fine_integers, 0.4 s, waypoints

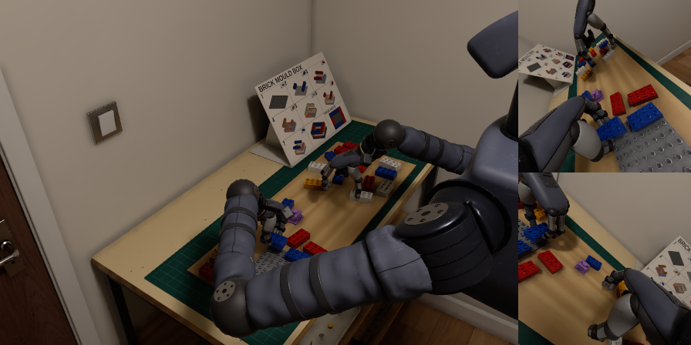R 480 -171 107, 0 0 -100, 98 20 0, 75, tips 15 2 124, 24 91 125, 6 92 125, -10 40 66, -22 39 60. L 528 64 65, 0 0 -100, -20 98 0, 26, tips 15 -25 124, 23 -66 125, 6 -66 125, -10 -40 62, -21 -40 56. Camera -77 727 852, 58 -60 -55, -73 -68 -4
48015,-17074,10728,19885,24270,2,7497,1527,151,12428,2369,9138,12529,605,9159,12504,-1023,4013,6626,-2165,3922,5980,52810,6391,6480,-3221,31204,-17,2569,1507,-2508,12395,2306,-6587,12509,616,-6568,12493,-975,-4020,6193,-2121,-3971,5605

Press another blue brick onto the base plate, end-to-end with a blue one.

48037,-17079,10699,19887,24271,-2,7551,1536,164,12431,2362,9185,12523,604,9178,12505,-1030,4027,6554,-2175,3948,5912,52343,6333,6298,-2835,31306,-70,1107,1783,-5441,11320,2146,-5002,12018,558,-5000,11822,-975,-4020,5893,-2089,-4027,5315
